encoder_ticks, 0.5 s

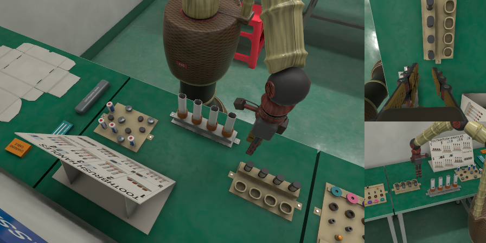R joints -43 31 28 74 0 48 -51, 516 446 166, -2 -2 -100, 100 5 -2, 32. Torso joints 298. Base. Camera 895 424 787, -47 -29 -84, -50 86 -2
1564,2398,2371,2887,2047,2593,1472,32,298,0,0,2048

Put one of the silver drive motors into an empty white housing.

1560,2484,2369,2823,2048,2565,1477,32,298,0,0,2048
